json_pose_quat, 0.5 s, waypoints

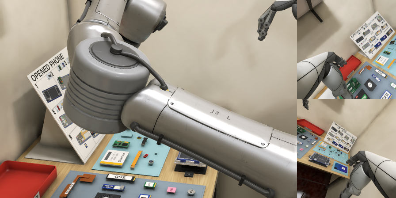R 409 -530 345, 0 0 -100, 100 0 0, 104, tips 9 -10 133, 25 112 135, 7 113 135, -11 113 131. L 669 -24 313, 0 0 -100, -100 0 0, 104, tips 9 10 133, 25 -112 135, 6 -113 135, -11 -113 131. Base. Camera 100 806 736, 45 -80 -39, -88 -48 -2
{"right": {"position": [0.409, -0.530, 0.345], "rotation": [0.002, 0.707, 0.707, 0.001], "gripper": 0.104, "thumb": [0.009, -0.010, 0.133], "index": [0.025, 0.112, 0.135], "middle": [0.007, 0.113, 0.135], "ring": [-0.011, 0.113, 0.131]}, "left": {"position": [0.669, -0.024, 0.313], "rotation": [0.001, -0.707, 0.707, -0.001], "gripper": 0.104, "thumb": [0.009, 0.010, 0.133], "index": [0.025, -0.112, 0.135], "middle": [0.006, -0.113, 0.135], "ring": [-0.011, -0.113, 0.131]}, "base": [0.000, 0.000, 0.000]}

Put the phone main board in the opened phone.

{"right": {"position": [0.415, -0.534, 0.341], "rotation": [-0.002, 0.707, 0.707, 0.000]}, "left": {"position": [0.675, -0.028, 0.308], "rotation": [0.000, -0.707, 0.707, 0.002]}, "base": [0.099, -0.068, 0.188]}
